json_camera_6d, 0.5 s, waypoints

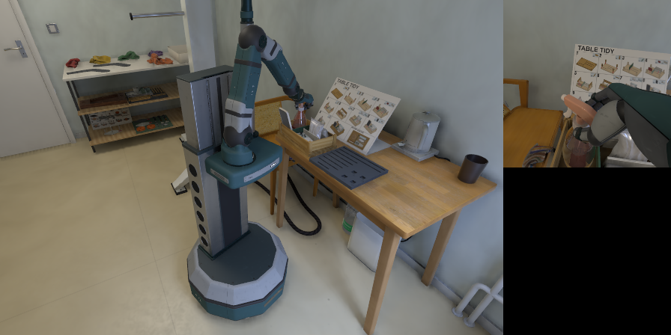R 267 -322 1475, -10 36 93, 97 -16 17, 27, tips 16 25 124, 24 67 125, 7 66 125. Base. Camera 1475, -2 -83 -56
{"arm": {"position": [0.267, -0.322, 1.475], "rotation": [-0.206, -0.919, 0.336, 0.973, -0.157, 0.167], "gripper": 0.027, "thumb": [0.016, 0.025, 0.124], "index": [0.024, 0.067, 0.125], "middle": [0.007, 0.066, 0.125]}, "base": [0.000, 0.000, 0.000]}

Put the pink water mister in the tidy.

{"arm": {"position": [0.266, -0.323, 1.475], "rotation": [-0.206, -0.919, 0.335, 0.973, -0.157, 0.168], "gripper": 0.056, "thumb": [0.016, 0.011, 0.124], "index": [0.024, 0.083, 0.125], "middle": [0.007, 0.082, 0.125]}, "base": [0.000, 0.000, 0.000]}
